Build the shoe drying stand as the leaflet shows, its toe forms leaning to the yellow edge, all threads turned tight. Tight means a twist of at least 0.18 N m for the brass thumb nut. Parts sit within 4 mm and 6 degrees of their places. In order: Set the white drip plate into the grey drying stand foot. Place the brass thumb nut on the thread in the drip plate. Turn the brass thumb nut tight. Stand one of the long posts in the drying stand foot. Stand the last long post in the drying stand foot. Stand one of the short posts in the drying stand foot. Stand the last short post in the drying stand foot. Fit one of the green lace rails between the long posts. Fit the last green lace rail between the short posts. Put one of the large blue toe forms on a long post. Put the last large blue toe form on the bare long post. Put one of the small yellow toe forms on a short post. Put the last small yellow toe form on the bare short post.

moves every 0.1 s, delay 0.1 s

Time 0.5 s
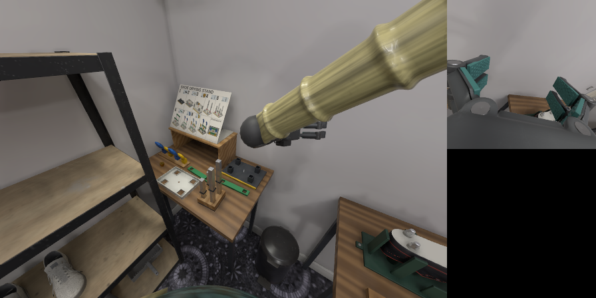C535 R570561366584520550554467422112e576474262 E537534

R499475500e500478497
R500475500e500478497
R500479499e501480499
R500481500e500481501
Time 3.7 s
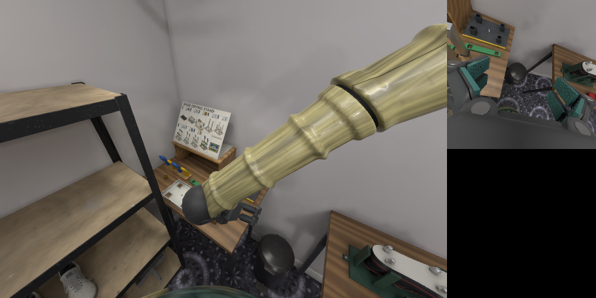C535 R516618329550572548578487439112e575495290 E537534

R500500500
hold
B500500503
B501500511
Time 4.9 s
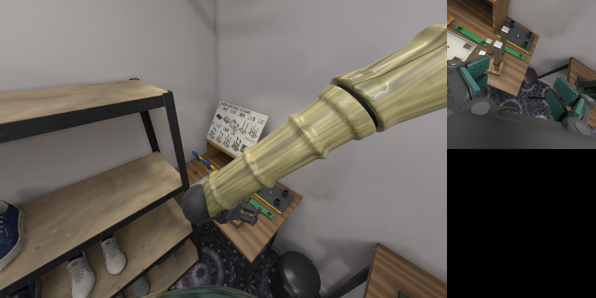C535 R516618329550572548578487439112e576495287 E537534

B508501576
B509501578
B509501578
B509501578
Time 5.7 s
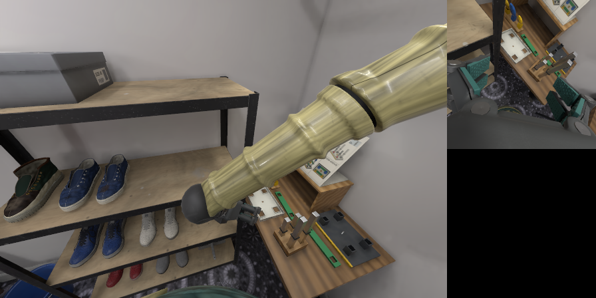C535 R516618329550572548578486439112e576495287 E537534

B506501557
B505500549
R500500499 B505500541
B504500533
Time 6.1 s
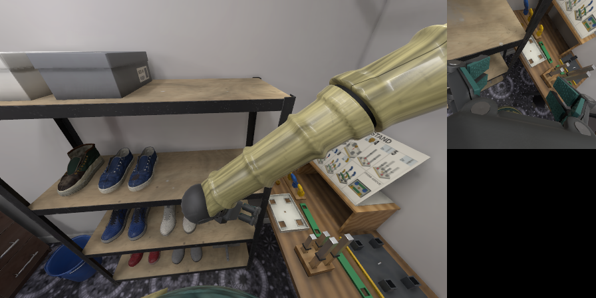C535 R516618329550572548578486439112e576495288 E537534

R501500500 B502500523
R501499499 B501500513
R501499498
hold
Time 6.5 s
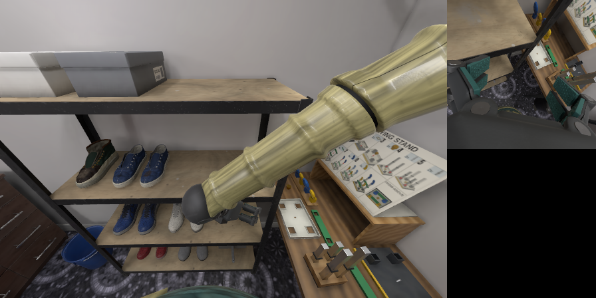C535 R516618329550572548578486439112e575495290 E537534

hold
hold
hold
E495501
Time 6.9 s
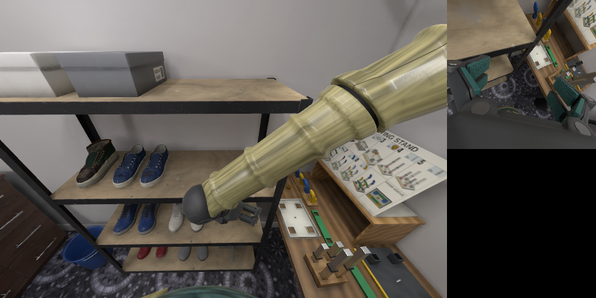C535 R516618329550572548578487439112e575495290 E537534

E477505
E447512
E414520
E385527
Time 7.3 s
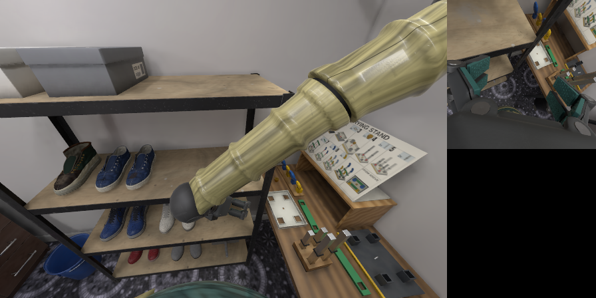C536 R503617330543572554585487450112e566494299 E530536

E366531
E360532
E366530
E385526
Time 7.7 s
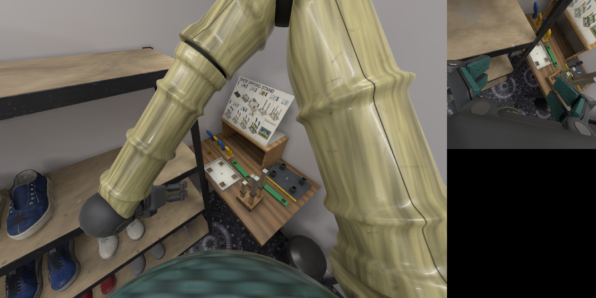C544 R446614315507572569599487504112e516491323 E497543

E415520
E451512
hold
hold
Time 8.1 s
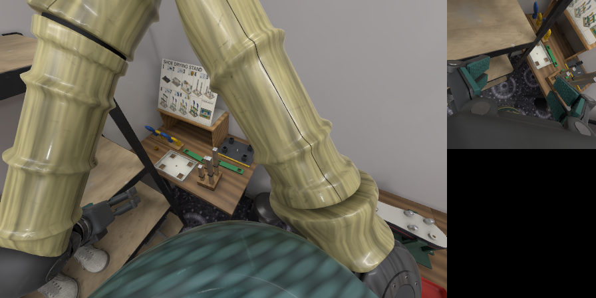C549 R419612291482572567591487538112e482489323 E476548

hold
hold
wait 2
R502493507500501500460
R505487515499503501460
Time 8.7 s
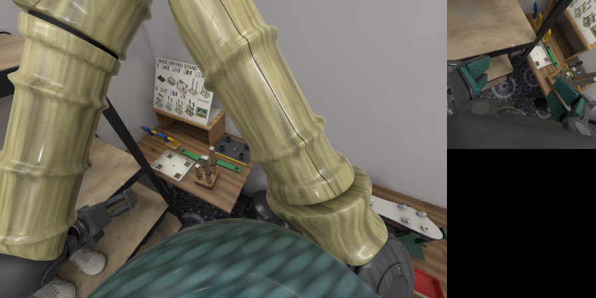C549 R418612290481572567591487540112e480489323 E475548

R511491528498506501460
R514500540498508501460
R514511545498509501460
R513521544497511502464
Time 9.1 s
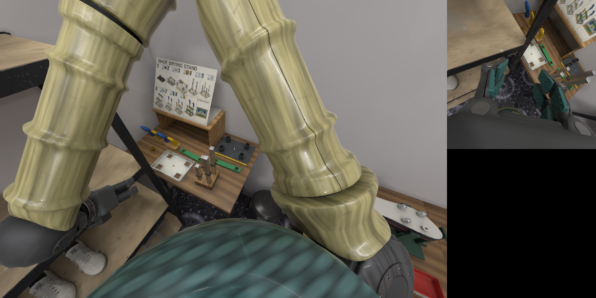C549 R422609302486573567594489533058e490488331 E475548

R512527541497512502500
R512531539497513502500
R512533538497514503500
R513534537497514503500
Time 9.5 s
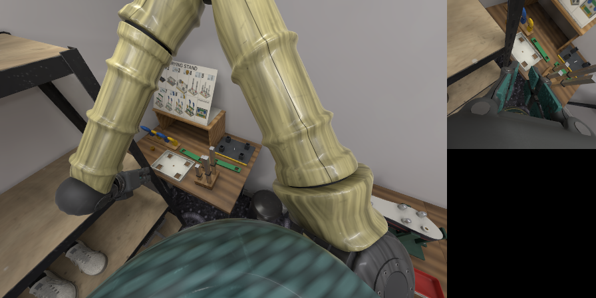C549 R427621320496576564599493515022e496495342 E475548

R514534538496514502500
R514533537496514502500
R515533537496514503500
R517532536497514503500
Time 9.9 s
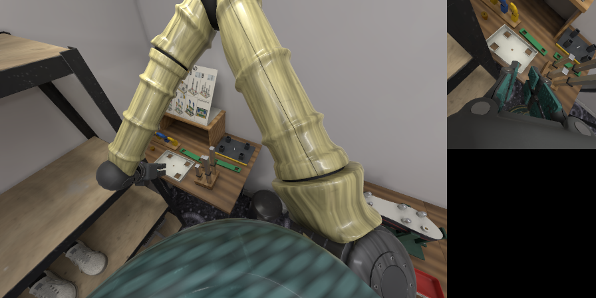C549 R433636337507580559600496494022e500507354 E475548

R518532536497514502500
R518532536497513502500
R518533534497512502500
R517535532497510502500
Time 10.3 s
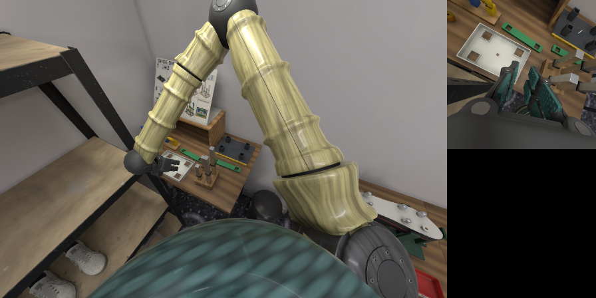C549 R440650354516584553596499473022e507518364 E475548

R514536527498509502500
R511535521498508502500
R507529514499505501500
R504521508
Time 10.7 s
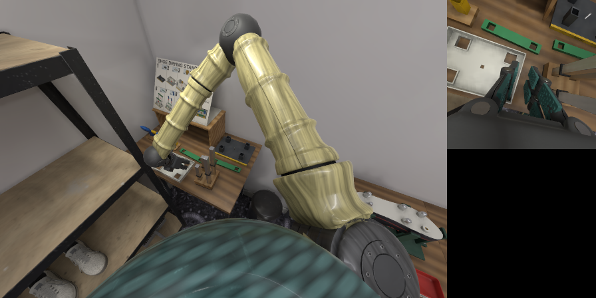C549 R446666366521586546591500459022e512530372 E475548

R501511502500501500500
hold
hold
hold
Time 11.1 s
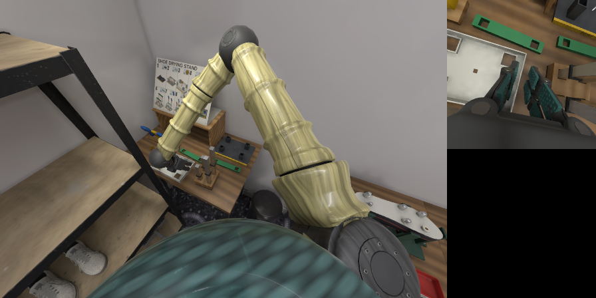C549 R447672368522586545590500456022e511535373 E475548

hold
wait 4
R501510500
R501519500499500501500
R501522501
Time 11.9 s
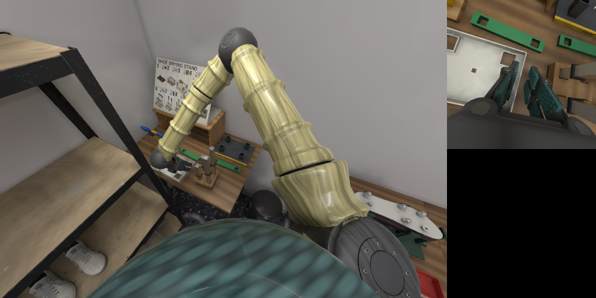C549 R448675368522587545590500457022e510536374 E475548

R502518503
R502510501
R500502500
hold
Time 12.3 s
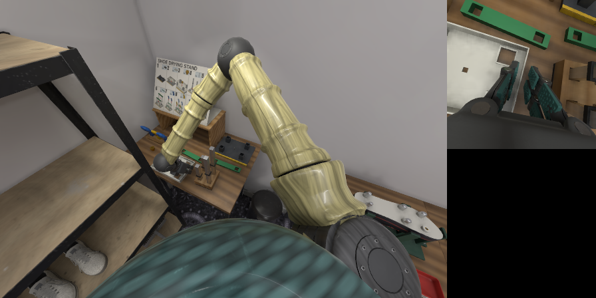C549 R448681369521587545590500457022e510542375 E475548

R500500500500500500478
hold
hold
hold
hold
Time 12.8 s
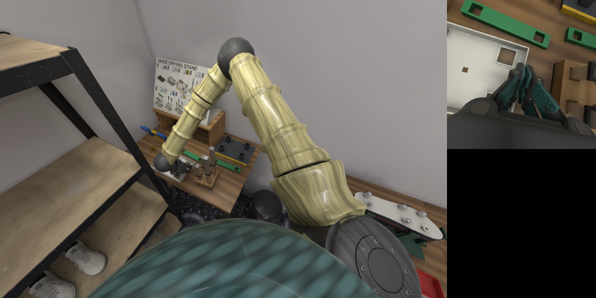C549 R448682369521587544590500457002e509542375 E475548

hold
R499488500
R500474500
R501461500
R502452499
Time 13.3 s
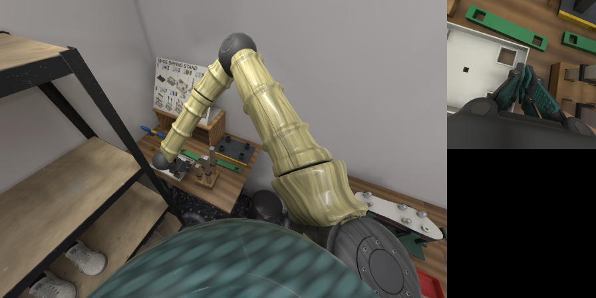C549 R448676369522587544590500457002e511538374 E475548

R503446500
R506445500
R509445502
R513446502e535467490
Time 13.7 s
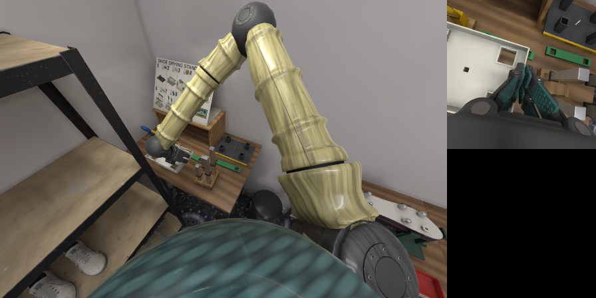C549 R450654369521587544590500457002e521522371 E475548

R517447503500501501500
R523450505
R530455506
R537462507
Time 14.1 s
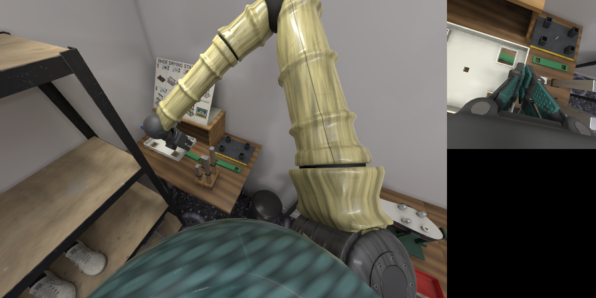C549 R458631371521587544590500457002e539507366 E475548

R545471509
R550478510
R552483509501501501500
R553486509e565502486
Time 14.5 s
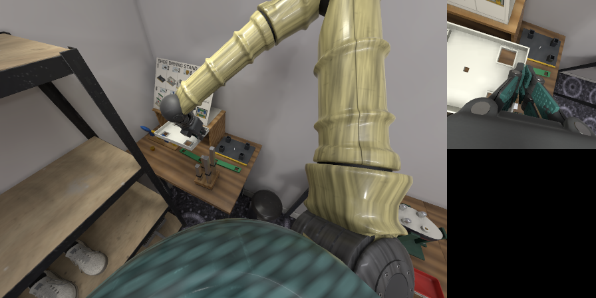C549 R476618375521587544590501457002e564500360 E475548

R554489507e565508486
R555492507
R555496506
R555500505
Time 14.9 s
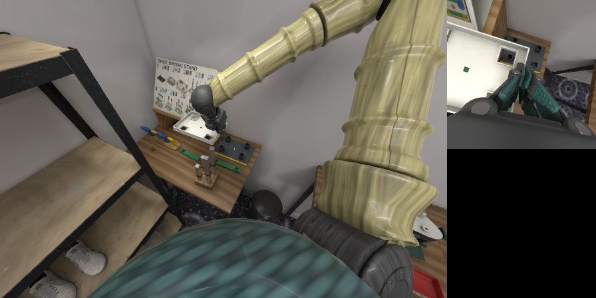C549 R500613378520587545590502456002e593503354 E475548

R553505509
R551511514
R545518522e550537486
R539524528e539537491
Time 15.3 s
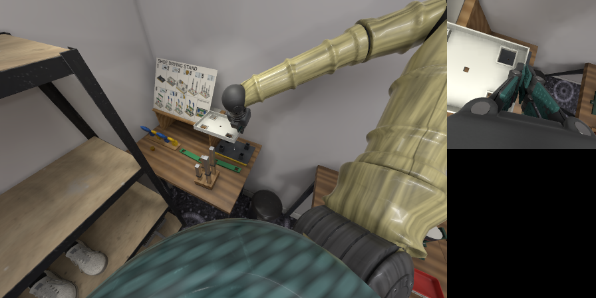C549 R523615383520587545590502456002e620513345 E475548

R532532530e526532497
R524538528501500501500e514526502
R517545523e505523508
R513550517e498521513
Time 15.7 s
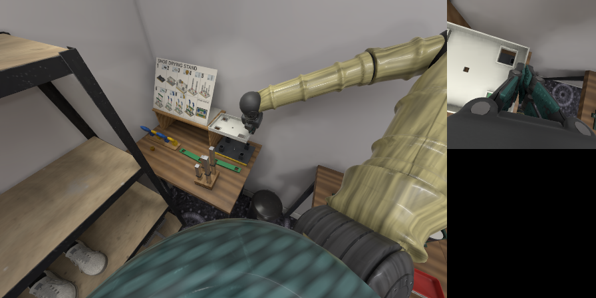C549 R537628395520587544590502456002e632527343 E475548

R509553512e493521517
R505553508e490521519
R503548504
R501541501501500501500
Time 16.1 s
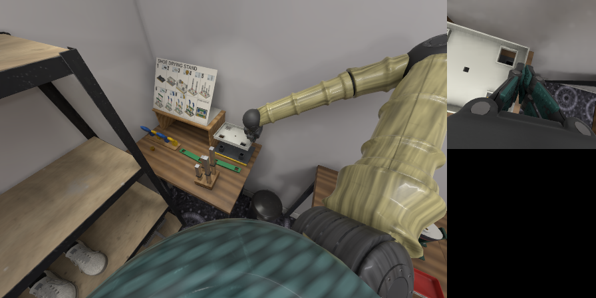C549 R542651401520587544590502456002e628536351 E475548

R500529500
R500519499
R499509499
hold
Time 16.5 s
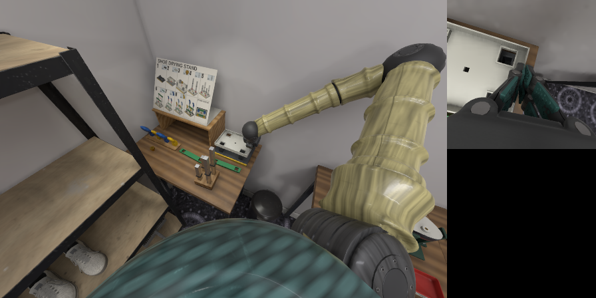C549 R542665402520587545590503456002e624541356 E475548

R499499500
hold
hold
R498504499501499501500
R497509499502499501500
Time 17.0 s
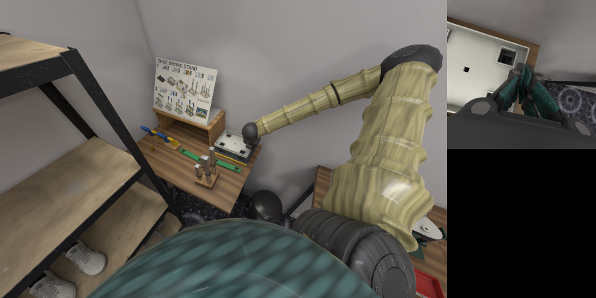C549 R542666402519587545590503456002e624542357 E475548

R498511499
R499512499
R500518499
R500525499499499499500
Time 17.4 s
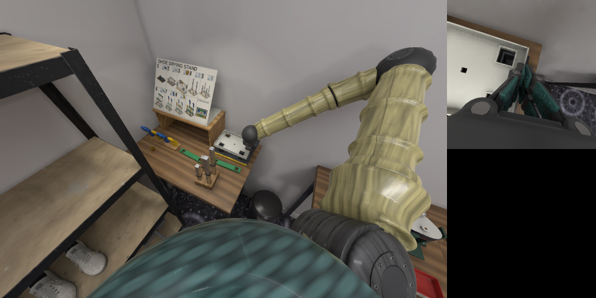C549 R541669403518586547590505456002e623544359 E475548

R498529500
R497531501
R499502503500500500500 B500500500
hold
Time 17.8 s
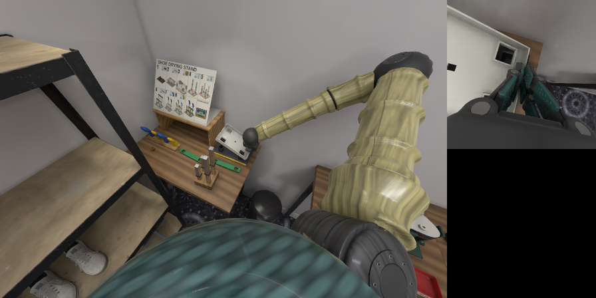C549 R541671404515586549590508457006e623546360 E475548

R499502504
hold
R500498502
R501498502
